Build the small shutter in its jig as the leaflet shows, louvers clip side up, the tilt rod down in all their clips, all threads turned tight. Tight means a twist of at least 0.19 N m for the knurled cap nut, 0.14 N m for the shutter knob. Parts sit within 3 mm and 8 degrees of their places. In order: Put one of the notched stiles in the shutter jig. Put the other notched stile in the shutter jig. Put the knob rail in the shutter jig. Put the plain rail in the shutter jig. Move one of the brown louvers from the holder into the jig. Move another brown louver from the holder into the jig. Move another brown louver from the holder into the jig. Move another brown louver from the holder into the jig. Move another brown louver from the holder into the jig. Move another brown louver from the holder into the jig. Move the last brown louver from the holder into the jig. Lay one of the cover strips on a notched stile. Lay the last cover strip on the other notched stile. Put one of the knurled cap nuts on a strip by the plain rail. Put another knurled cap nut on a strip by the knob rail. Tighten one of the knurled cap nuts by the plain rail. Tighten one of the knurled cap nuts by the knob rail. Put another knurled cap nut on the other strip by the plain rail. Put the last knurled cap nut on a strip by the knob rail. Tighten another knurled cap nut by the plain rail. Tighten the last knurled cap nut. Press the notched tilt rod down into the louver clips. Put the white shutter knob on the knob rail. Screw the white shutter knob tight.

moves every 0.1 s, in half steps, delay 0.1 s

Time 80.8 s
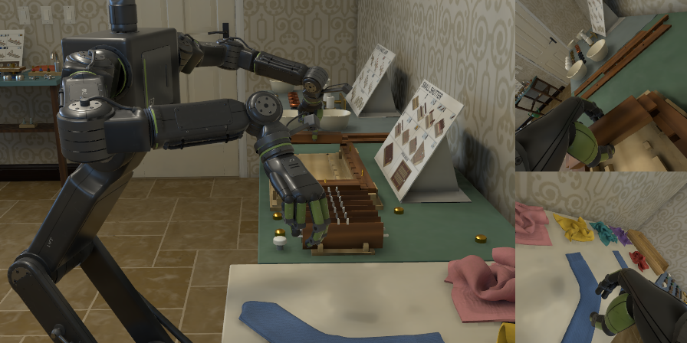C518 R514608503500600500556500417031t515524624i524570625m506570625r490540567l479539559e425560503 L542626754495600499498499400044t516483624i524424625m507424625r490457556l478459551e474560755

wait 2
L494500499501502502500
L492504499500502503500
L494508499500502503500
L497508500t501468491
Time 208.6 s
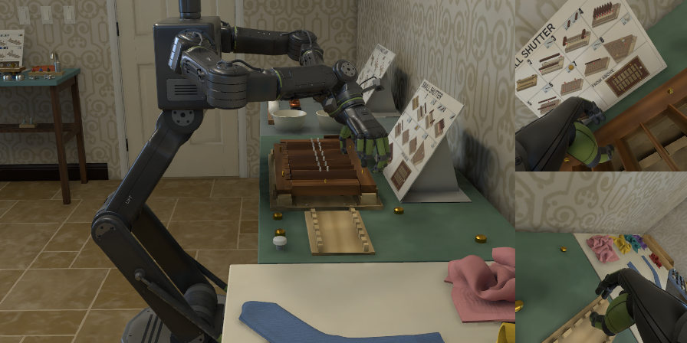C518 R561609605500600501548501412031t515524624i524570625m506570625r490540567l479539559e479558594 L570627706501600499400501503045t515483624i523424625m506423625r490460562l478461556e534556781

L499446552500522500500r500500502l501500502
L500468582500534500500r500500502l500500502
L503484603500542500500r500500502
L504496610500546500500r500500502l500500501e461482624
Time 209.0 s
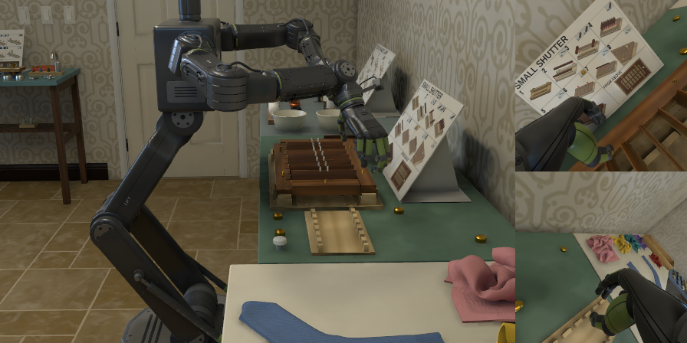C518 R561608606500600501548501412031t515524624i524570625m506570625r490540567l479539559e479559594 L570619722501600499404501526045t515483624i523423625m506423625r490460565l479461559e530549802

L501498607500546500500e454482612
L500498605500544500500e448480601
L501500604500544500500e447476584
L500500602500544500500e447476571
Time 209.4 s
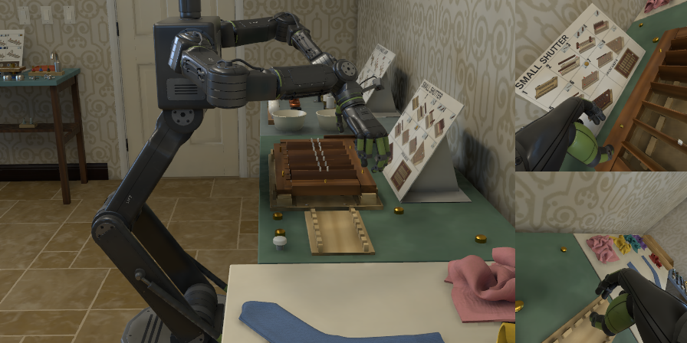C518 R561609606500600501548501412031t515524624i524570625m506570625r490540567l479539559e479558594 L570619745501600499418501557046t515483624i523423625m506423625r490460566l479461559e519544824

L501498597500540500500e454470552
L503496587500536500500e461486541
L504498579500534500500e461526544
L501500581500536500500e456556548
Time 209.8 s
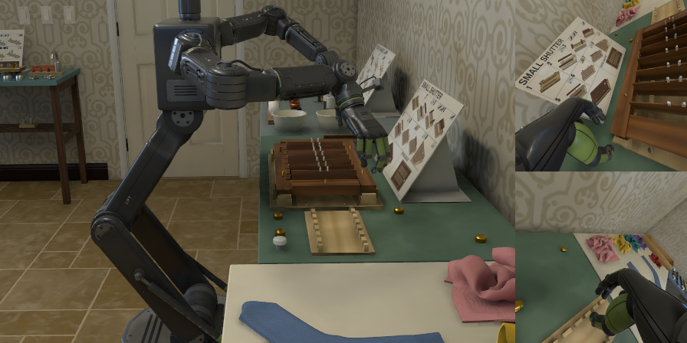C518 R561609606500600501548501412031t515524624i524570625m506570625r490540567l479539559e479558594 L571619765501600499437501578046t515483624i523423625m506423625r490460566l479461559e509543836

L500500592500540500500
L499498601500544500500
L500498602500546500500
L501498604500546500500
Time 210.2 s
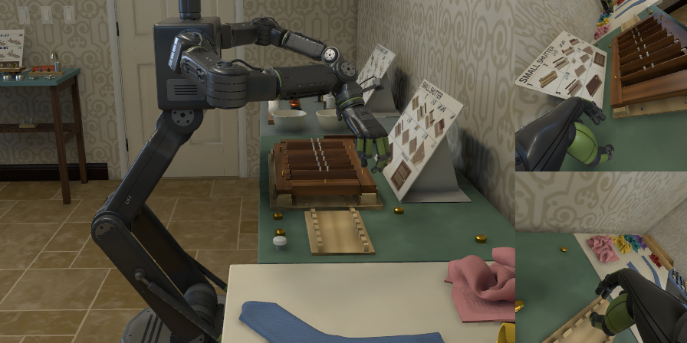C518 R561608606500600500548501412031t515524624i524570625m506570625r490540567l479539559e479558594 L571619783501600499460501592045t515483624i523423625m506423625r490460566l479461559e502551842

L501498604500546500500e505514496
L501510597500544500500e517514486
L501532584502540499500e528518477
L500556561502528499500
